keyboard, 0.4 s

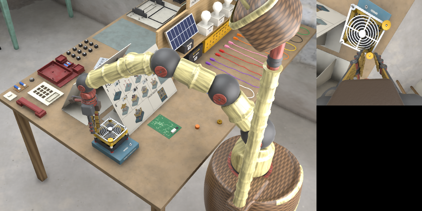R -305 1385 1259, 1 100 0, -16 0 -99, 31. Base. Camera 2323, 0 70 71, 100 0 0

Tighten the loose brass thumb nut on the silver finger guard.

-
